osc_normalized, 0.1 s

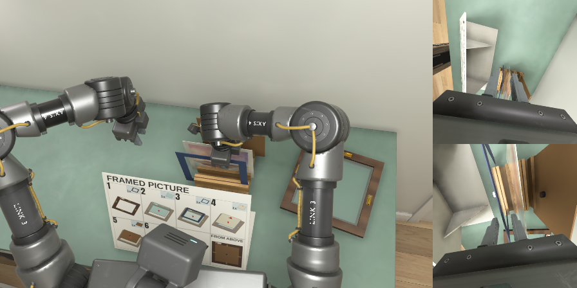R 481 -50 210, 0 0 -100, 99 -11 0, 27. L 491 182 318, 0 0 -100, 100 -10 0, 25. Camera -20 -178 1295, 45 13 -88, 9 -99 -10

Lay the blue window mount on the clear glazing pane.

[0.001, 0.002, -0.001, 0.000, 0.000, 0.000, 0.99, 0.000, 0.000, 0.000, 0.000, 0.000, 0.000, 0.54]
